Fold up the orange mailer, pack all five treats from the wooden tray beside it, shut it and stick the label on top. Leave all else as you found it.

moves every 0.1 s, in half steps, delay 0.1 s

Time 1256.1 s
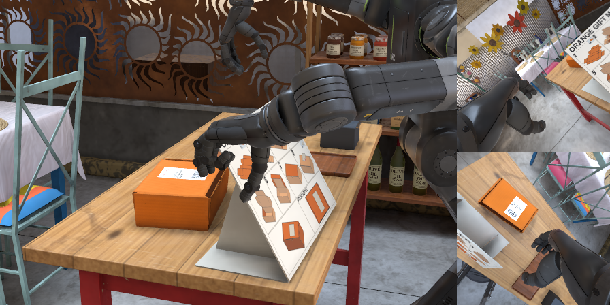C516 R514556639555583495418555517059t515510624i521584625m504583625r487584622l472586609e547512710 L499576471473594521574534443060t515491624i524416626m506416626r490459566l478461560e598536475

R512486585e540500558
R509492546e522494526
hold
hold
R500498500
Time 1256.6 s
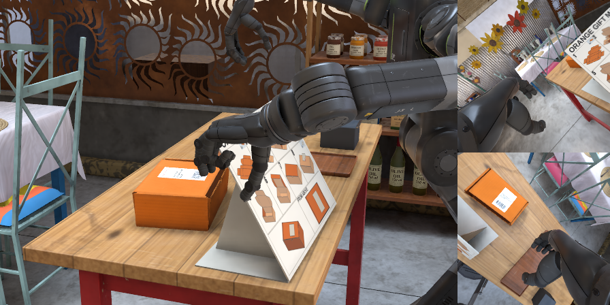C516 R517554653555583496418555516059t515510624i521584625m504583625r487584622l472586609e553512717 L499576471473594521574534443060t515491624i524416626m506416626r490459566l478461560e598536475

hold
hold
R502500506 L504494505
R499500506 L505494504
R501500504
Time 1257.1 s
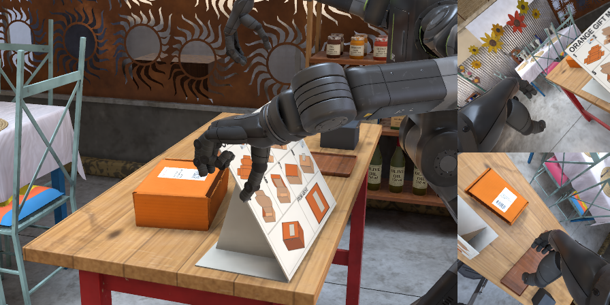C516 R516554653555583496418555516059t515510624i521584625m504583625r487584622l472586609e553512717 L499575471473594521574534443060t515491624i524416626m506416626r490459566l478461560e599536475

hold
hold
hold
hold
hold
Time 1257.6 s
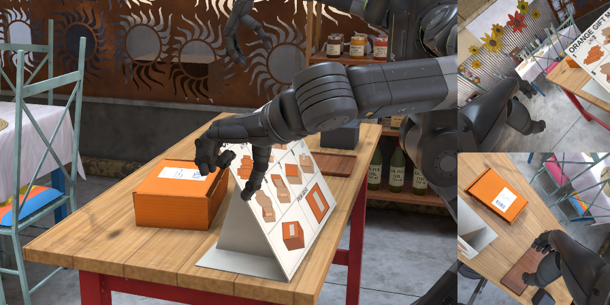C516 R516554653555583496418555516059t515510624i521584625m504583625r487584622l472586609e553512718 L499575471473594521574534443060t515491624i524416626m506416626r490459566l478461560e599535475

hold
hold
hold
hold
hold
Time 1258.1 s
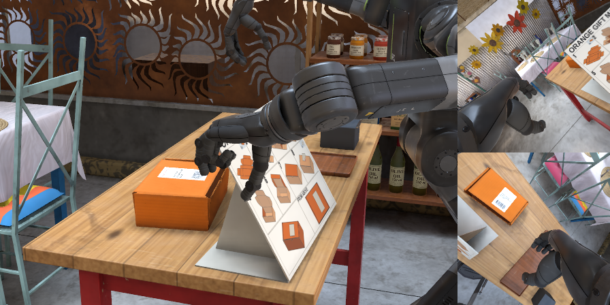C516 R516554653555583496418555516059t515510624i521584625m504583625r487584622l472586609e553512718 L499575471473594521574534443060t515491624i524416626m506416626r490459566l478461560e599535475

done
